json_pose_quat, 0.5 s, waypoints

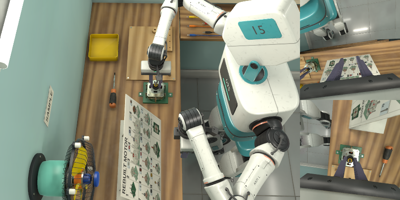R 385 -215 100, 0 0 -100, 99 -16 0, 27. L 339 177 283, 0 0 -100, 16 99 0, 51. Base. Camera 526 628 1578, -6 -46 -89, -99 14 -1
{"right": {"position": [0.385, -0.215, 0.100], "rotation": [0.001, -0.762, -0.647, 0.000], "gripper": 0.027}, "left": {"position": [0.339, 0.177, 0.283], "rotation": [0.000, 0.082, 0.997, -0.001], "gripper": 0.051}, "base": [0.000, 0.000, 0.000]}

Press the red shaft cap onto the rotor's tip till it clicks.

{"right": {"position": [0.385, -0.215, 0.108], "gripper": 0.025}}
